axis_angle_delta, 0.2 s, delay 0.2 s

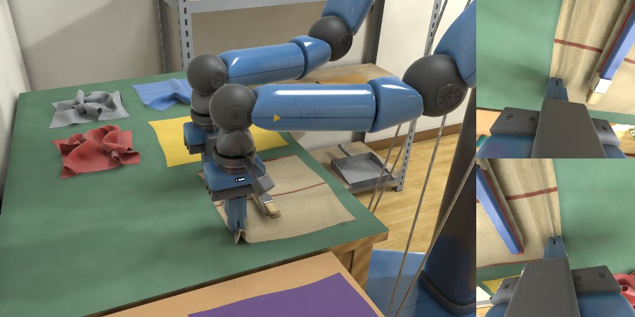R 586 -84 813, 1 0 -100, 100 -3 1, 2. L 593 81 814, 0 0 -100, -100 3 0, 2. Base. Camera 808 668 1312, -30 -81 -50, -93 36 -2

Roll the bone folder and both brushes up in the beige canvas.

right position: -0.8 0.0 1.3; rotation: -0.02 -1.00 0.00 3.0; gripper: 0.5
left position: -0.8 0.2 1.3; rotation: -0.03 -1.00 0.00 3.8; gripper: 0.0
base: 0.0 0.0 0.0
